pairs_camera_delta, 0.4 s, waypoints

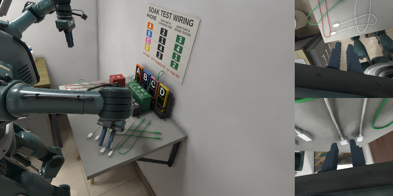R -183 199 712, -30 95 -10, 94 28 -18, 25. L -393 -276 852, -6 83 56, 9 56 -82, 13. Base. Camera 606, 14 -82 -55

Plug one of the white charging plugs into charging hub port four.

R: position x=-3 y=+12 z=+1 rotation rx=+0.0 ry=+0.0 rz=+0.1 | L: position x=+0 y=+0 z=+0 | base forward=+0 left=+0 turn_left=+0.0
